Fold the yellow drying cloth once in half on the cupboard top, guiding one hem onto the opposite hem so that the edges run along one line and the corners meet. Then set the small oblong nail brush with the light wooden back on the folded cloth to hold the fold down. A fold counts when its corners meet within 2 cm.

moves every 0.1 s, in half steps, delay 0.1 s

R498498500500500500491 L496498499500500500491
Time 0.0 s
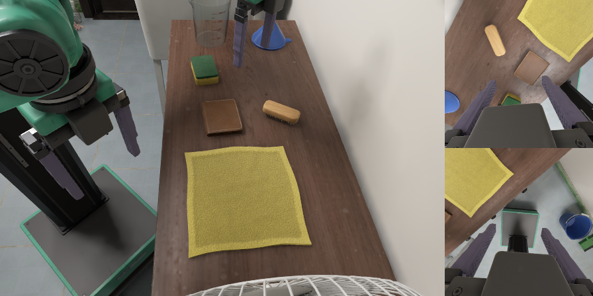C553 R463585303500600500434500425080e403536265 L518592380500600500434500425080e466530433

R501506506499496496500 L501504496498496498500
R507516518498488491482 L506512489497488493482
R517532536495476485500 L515526478496476487500
R529550557493466476491 L525540468495464483491
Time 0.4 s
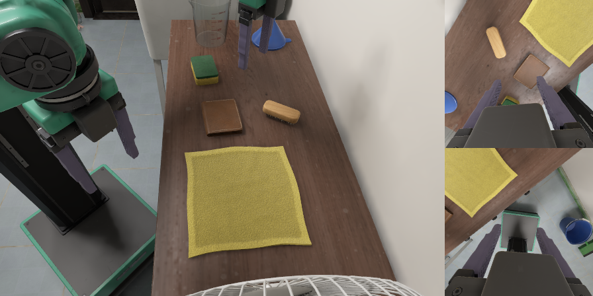C553 R465588306504600499439502421062e404537265 L520594378503600499439501421062e466530433

R537564571492456470500 L535550460492456478500
R539570577491452465491 L538556455491452474491
R539568577491452465500 L536554454491452474500
R536564575490454467500 L533552456491454474500
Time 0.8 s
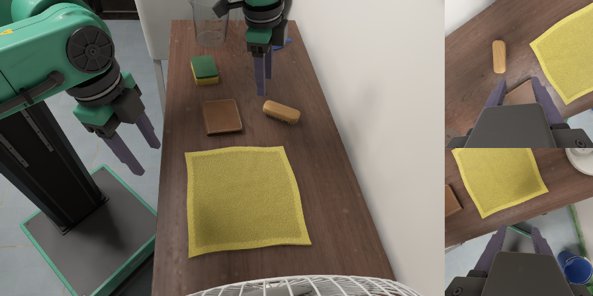C553 R473602321527596497468506405044e409541268 L527606370520598498468505405044e471534431

R533560570492456470500 L532548462493458476500
R529552561493464474500 L529542469494464480500e519674477
R524546552494472480500 L525538477495468485500e507642467
R519546547495476483497 L520538471495474485497e504596460
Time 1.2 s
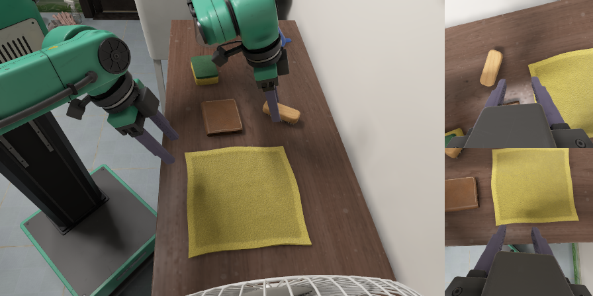C553 R481615335546589501498502400044e415546274 L534616362534594501498502400044e477560428

R518552542497480485497 L520548471496482487497e504570460
R517558538500488490500 L520554471500488492497e502558460
R514558531501494496497 L518556473
R511550525 L515550478
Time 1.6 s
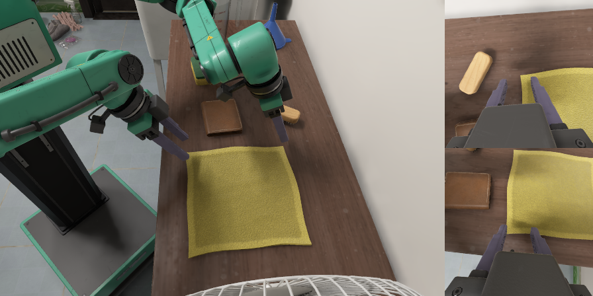C553 R485627344553585506510500401041e419552281 L539627356540592505511500401041e478577419

R505536515 L509536486
R500522508 L504520491
R499508504
R498500502 L498500500
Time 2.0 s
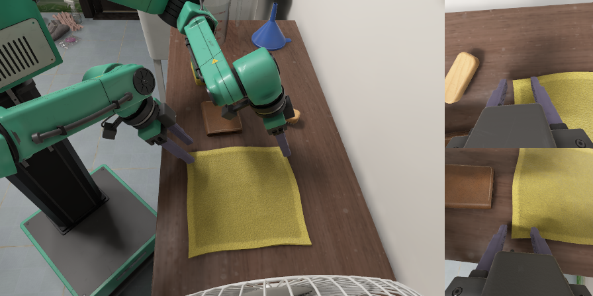C553 R487634348552585506511500401041e421557285 L541634353540592505511500401041e478583414

hold
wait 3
L496496499
R496496499 L494496501
L496496501
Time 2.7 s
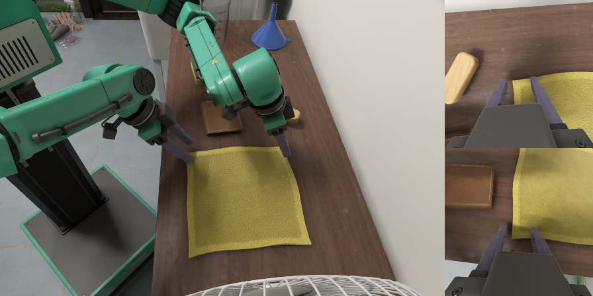C553 R487634348553585506511500401041e422557286 L541634353540591504510500401041e478583414

hold
hold
hold
R498502500 L496500499
R496504499 L494504499
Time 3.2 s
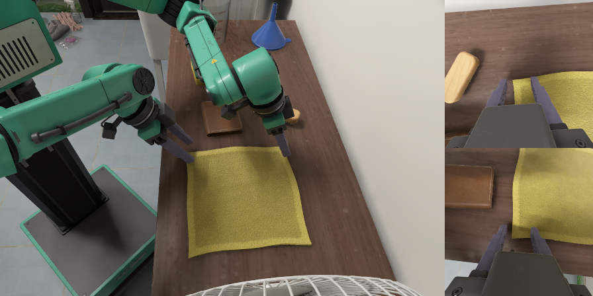C553 R487634348553585506511500401041e421557286 L541634354540591504510500401041e478583414

R496506499 L494506499
R498506500 L494506499
R498506500 L494506499
R498508500 L496506499
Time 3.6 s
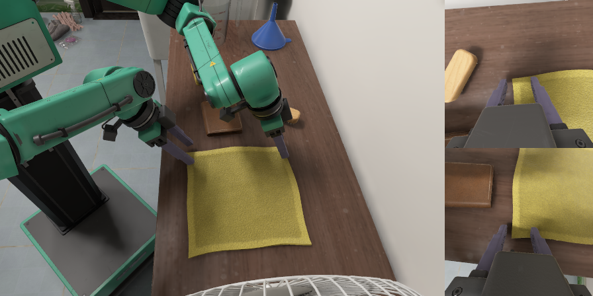C553 R487636348553585506511500401041e422558286 L540636353540591505510500401041e478583414

R498508500 L496506499
R498508500 L496506499
R496508499 L498508500
R496508501 L498508500
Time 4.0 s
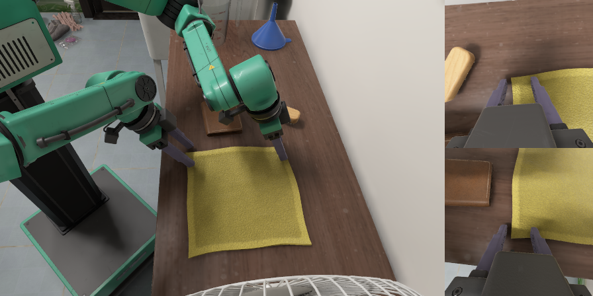C553 R487638347553585506511500401041e422559286 L540638353540591504510500401041e477584414

R498508502 L498508500
R498508502 L498508502
R498498500 L498498500
hold
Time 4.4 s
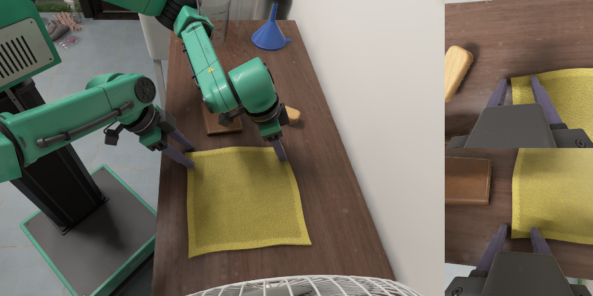C553 R487639347553584506511500401041e422560287 L540639353541591504510500401041e477584414

hold
hold
L498498502
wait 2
R498504502 L498502502
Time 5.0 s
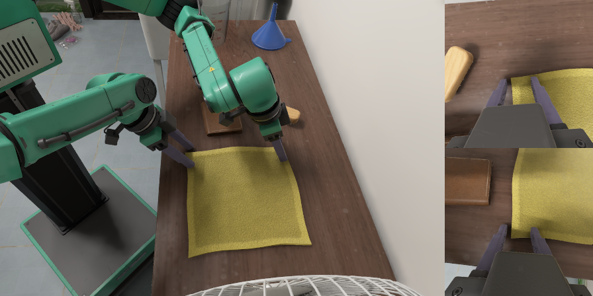C553 R487639347553585506511500401041e422559286 L540639353540591504510500401041e477584414

R498506500500500500493 L498506500500500500493
R497506495 L498506498
R497506493500500500485 L497504493500500500485
R498506491 L500504492
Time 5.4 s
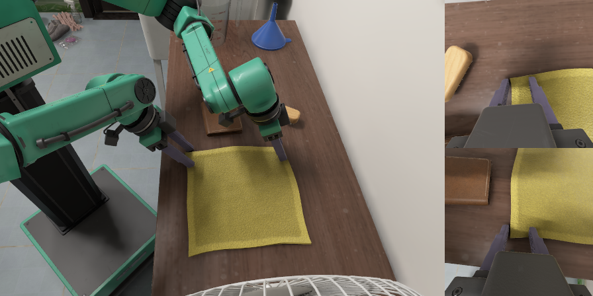C553 R487639347553584505511500401027e422560286 L540639353541591504510499401026e477585413

R500506492500500502490 L500504490500500500490
R500506490500502502490 L500504490500500500490
R500506490502502502493 L500504492502500500493
R498506487 L500506490
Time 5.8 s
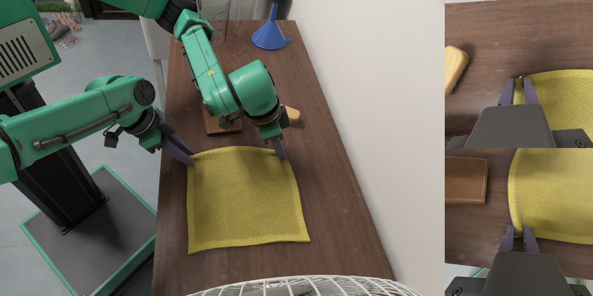C553 R487639346553584505510500401010e421559286 L540639351541591504511499401009e477586412

R498506487500500500495 L498504489500500500495
R501506486500500500495 L498504489500500502495
R500506488 L500506490
R500506490
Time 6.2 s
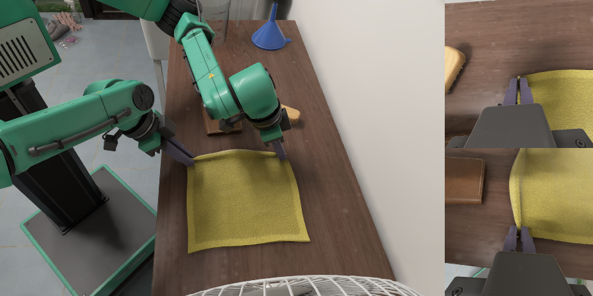C553 R487639344554584506511500401007e421559284 L541639349541591504511500401004e478586410

hold
hold
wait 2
R500500490498500502500 L499500494
R501494484 L500492488500502500500
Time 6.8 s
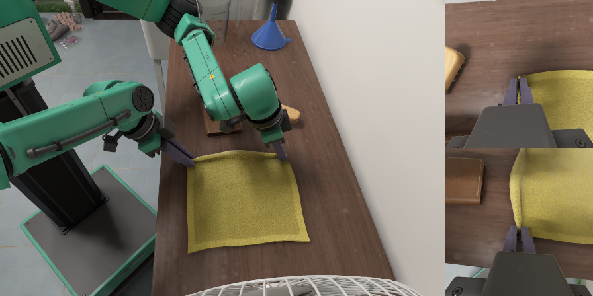C553 R487639344554584506511501401007e420559284 L541639349541591504511500401004e478587409

R503478474 L503478476
R503462466500500502500 L502462468
R502450458 L502448458
R502444447 L504442448
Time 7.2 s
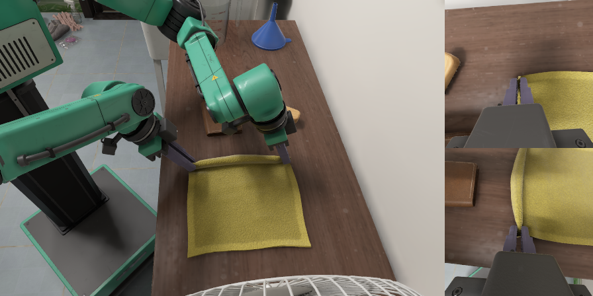C553 R488635338552585505511500401007e419556280 L542635344540591504510500401004e479587405

R504442442 L506442442
R506444440 L504446440
R504456438 L504456438
R505470434 L505470436
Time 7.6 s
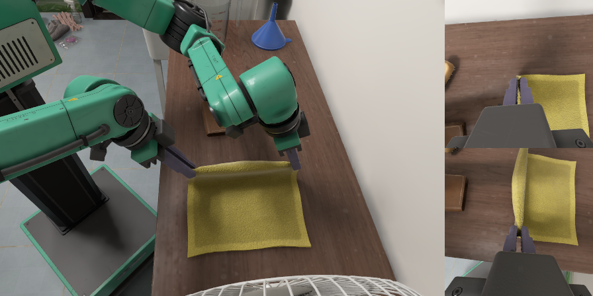C553 R489623326552585506511500401007e413550271 L543623332540591504510500401004e483586392

R503496433 L507492436
R503518435 L506514438
R503534444 L505532446
R501540455 L503536456
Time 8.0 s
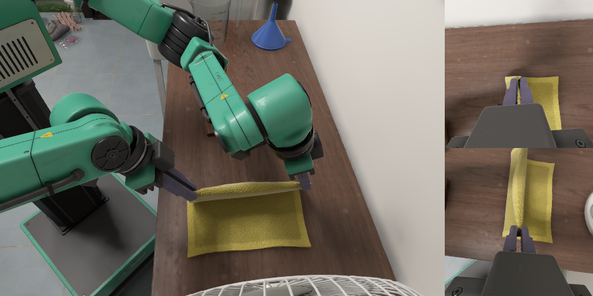C553 R491621312552585506511500401007e406550265 L545622318540592505510501401004e484584378

R500532469 L502530470
R498520479 L500518482
R498508491 L497508493
hold
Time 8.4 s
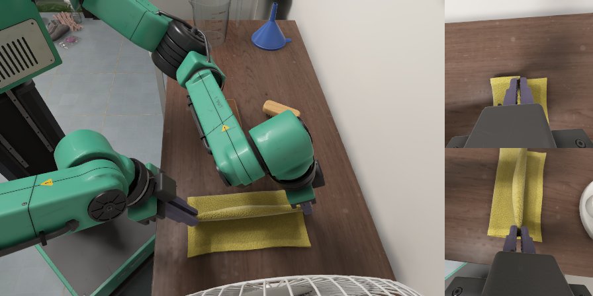C553 R491628304552585506511500401007e404554263 L545628311540591504510500401004e482584371

R498500502
hold
hold
L498498500
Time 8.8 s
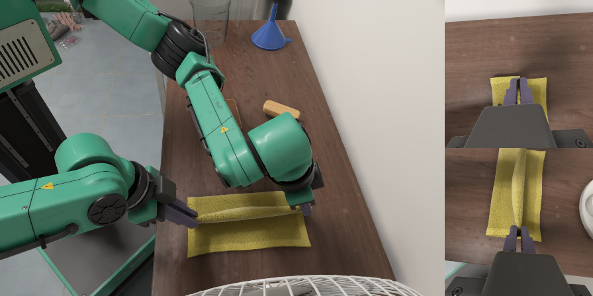C553 R491629304552585505511500401007e403554263 L545629311540591504510500401004e482584371

hold
R498496502
hold
R498498502
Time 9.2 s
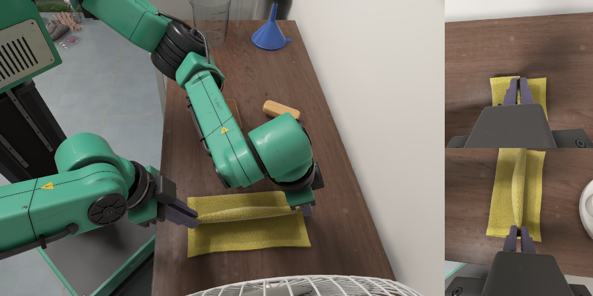C553 R491629304552585505511500401007e404554263 L545629311540591504510500401004e482584371

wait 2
R497504495 L497504495
R496510489 L496510487
R498518481 L494518478
R497522475 L493522474
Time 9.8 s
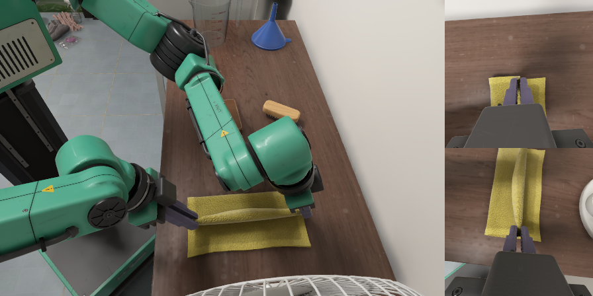C553 R491630303552585505511500401007e403555262 L545630309540591504510500401004e482584369

R497520477 L495518476
R497514485 L495512483
R497506493 L495506493
R498502500498500500535 L496500499500500500538
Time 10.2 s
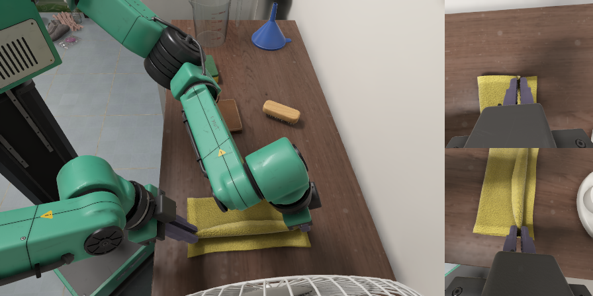C553 R491634299552585506511500401007e402557262 L545634304540591504510500401004e480584364

L498498502
hold
hold
hold
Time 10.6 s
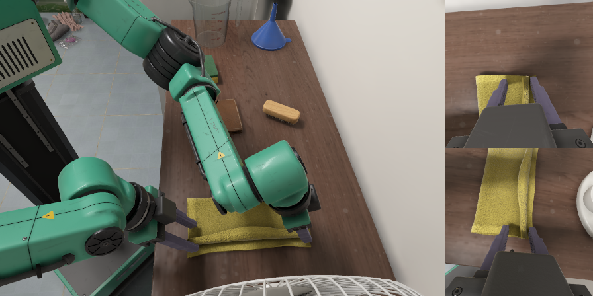C553 R491635299552585505511499401042e402557262 L545635304540591504510500401042e480584364

hold
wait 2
R498498489 L498498489
R500496478 L500498478
R500494469 L500494469
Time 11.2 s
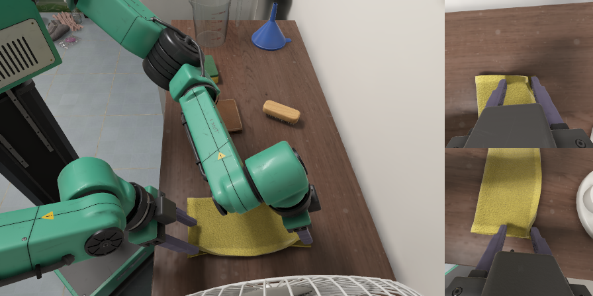C553 R491635298552585505511499401042e402557261 L545635303540591504510500401042e479583362

R500494469 L500492471
R500496482 L499492484
hold
hold
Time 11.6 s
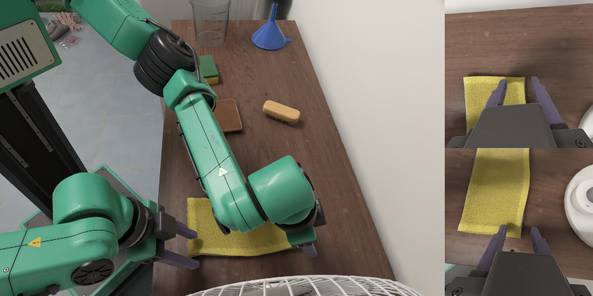C553 R492634292552585505511499401042e399558260 L545634297540591505510501401042e478579355

L497498504
hold
hold
L498498502500500500484
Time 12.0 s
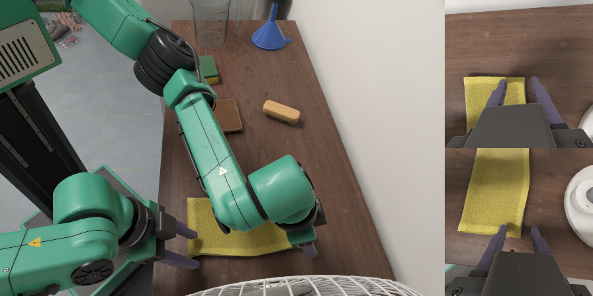C553 R492634292552585505511499401042e399558260 L545634298540591504510500401042e478579356

L500498502500500500468
L504498503
L505498505498500500466
L505498505
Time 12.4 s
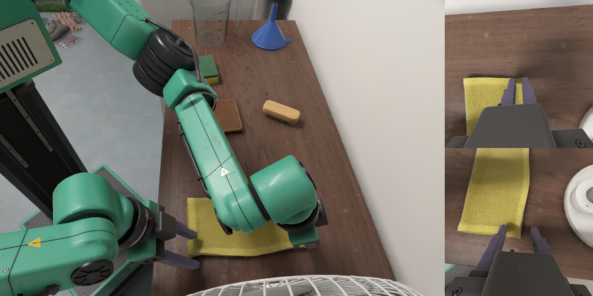C553 R492634292552585505511499401042e399558260 L546634298540591504510500401000e478579355

L505500503
L502504500
L500510498
L499516494
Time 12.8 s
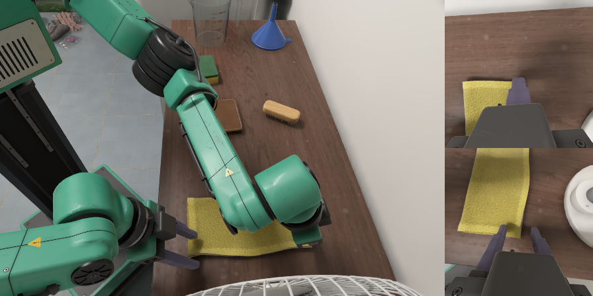C553 R492634292552585505511499401042e399558260 L547635298540592504510500401000e478578354

L497516493
L497510495
L496506497
hold
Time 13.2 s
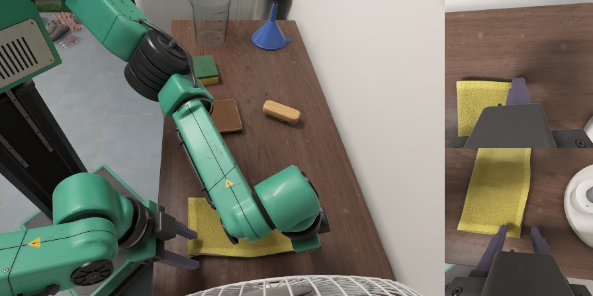C553 R492634292552585505511499401042e399558260 L548638296540591504510500401000e475577350

L498502502500500500500
L498490502
L496478501
L497472504
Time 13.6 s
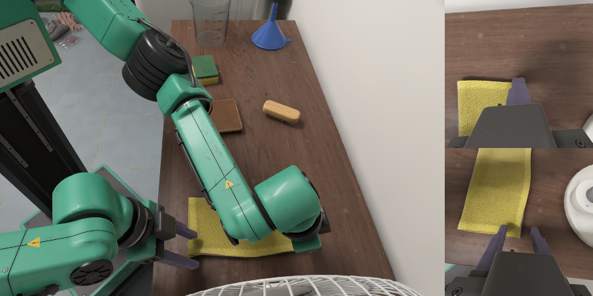C553 R492634292552585505511499401042e399558260 L548637296540591504510500401000e475576349

L497470504
R498496502500500500500 L495478505
L495490503
hold
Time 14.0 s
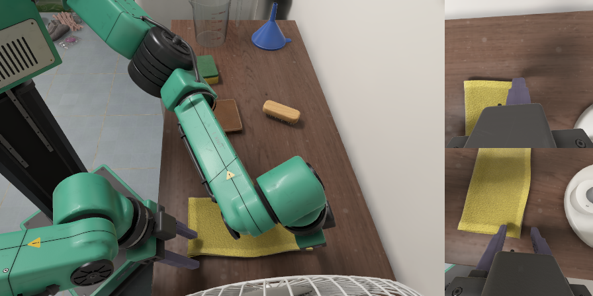C553 R492634292552585505511499401042e399558260 L548632296540591504510500401000e477576352

hold
R492488500 L496486511502502502540
R484474501 L495468524501504504540
R476456499 L496450542501508506540e530504553
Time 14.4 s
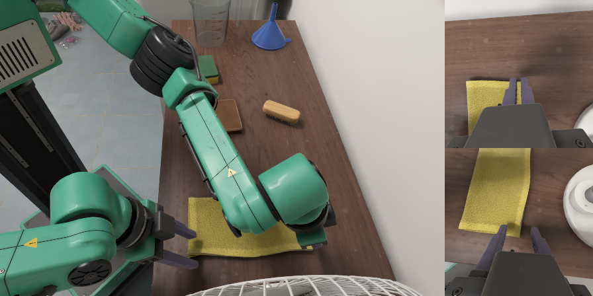C553 R491632292552585505511499401042e399557260 L548631297539592504509500400022e477576352

R466440497 L496440560500514508529
R454432495 L496446583502518513500
R442432492 L495462603503520517500
R431438490 L494480619505522517500
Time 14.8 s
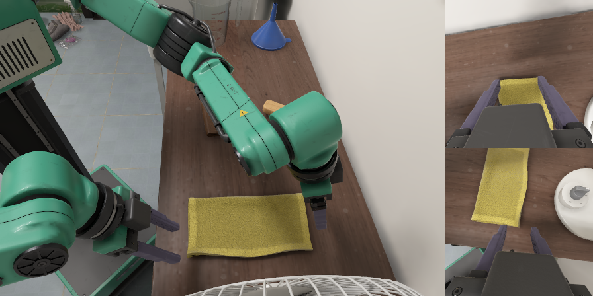C553 R483620291552585505511499401042e392551255 L548620311533594501498501400066e484578368

R422442490 L494494629504524519500
R418446490 L493500633504524519500
R418448490 L493500635504524519500e498488600
R423452488 L493500635504524521500e495476595
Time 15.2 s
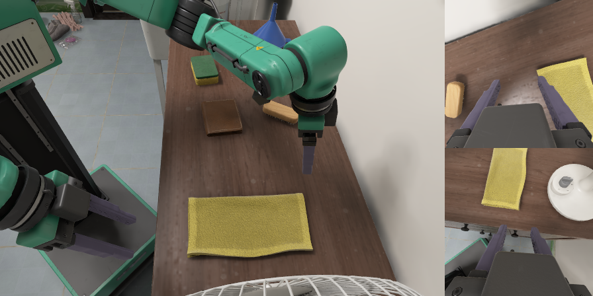C553 R467607289553585505511499401042e376545251 L547618339521598498480503402066e486580390

R429456490 L493502635504524521500
R446468493 L492504629504522519500
R466478495 L494510619505520517500
R482490496 L495522597504516513500
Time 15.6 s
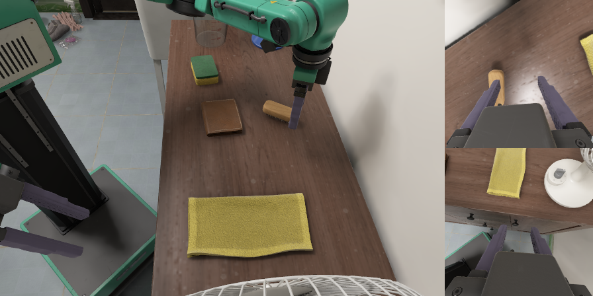C553 R454599287553585505511499401042e360543250 L546619367506600499463501407066e484575410

L496530573502512509500
L497528546501508504500
L497520526502504502500
L496510511
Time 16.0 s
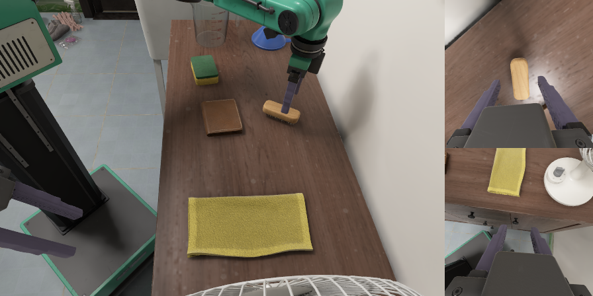C553 R453598287552585505511499401042e357543250 L546626381500600499456499410066e481571419

hold
hold
L498498500
L496500499
L491510496
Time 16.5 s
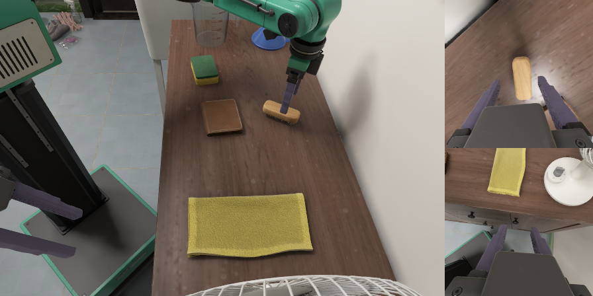C553 R453598287552585505511499401042e358543250 L546627382500600500455500410066e481571419

L485522493
L483536493500502500500
L485546493
L491542496
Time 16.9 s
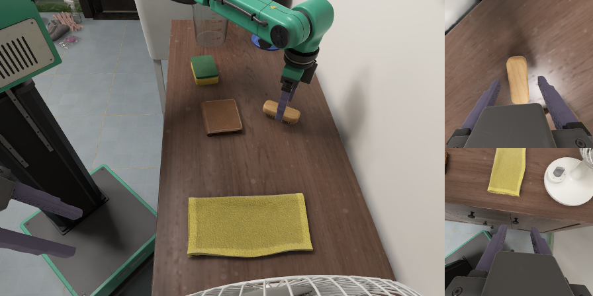C553 R453598287552585505511499401042e358543250 L543633380500600500455500411066e480572420

L496532499
L498516500
hold
hold
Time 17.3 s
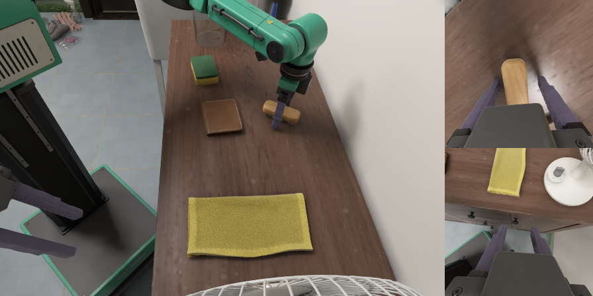C553 R453598287552585505511499401042e358543250 L543639380500600500455500411066e479575419

L498498500500500500460
L498498502500500500460
L498498502500500500460
L498498500500500500460
L496498499500500500465
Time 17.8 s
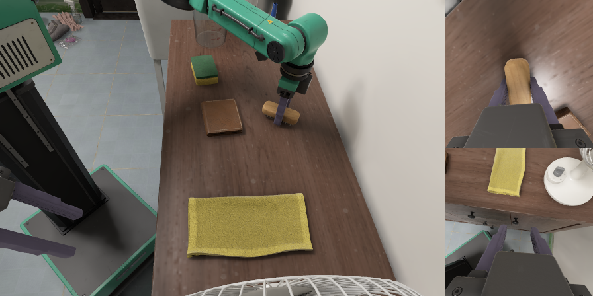C553 R453598287552585505511499401042e358543250 L543639380500600500455500411035e479575419

hold
L498496502
L498488502
L498476500
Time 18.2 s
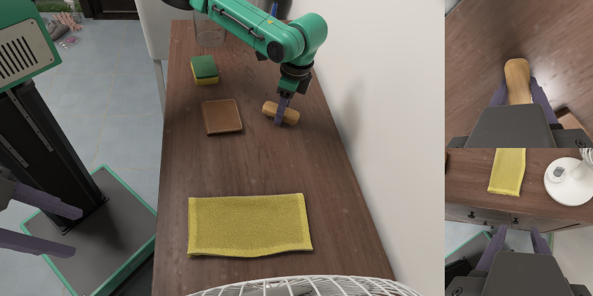C553 R453599286552585505511499401042e358543250 L543639380500600500455500411035e479575419

L498460500
L498450500
L496464501
L496484501
